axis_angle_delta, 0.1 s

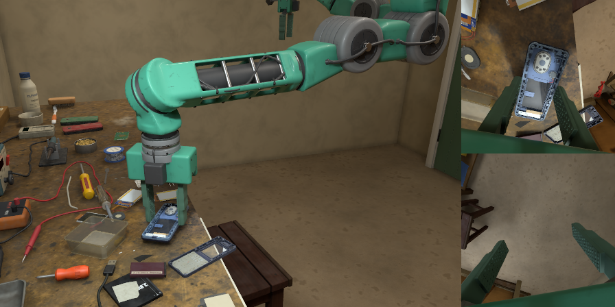R 444 -438 1006, 0 0 -100, 0 -100 0, 104. L 376 634 776, 0 -1 -100, -98 -19 0, 49. Base. Camera 32 1178 1160, 35 -86 -37, -93 -37 0

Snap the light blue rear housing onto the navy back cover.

right position: 0.0 0.0 0.0
left position: 0.0 0.0 -0.3; gripper: 4.0
base: 0.0 0.0 0.0
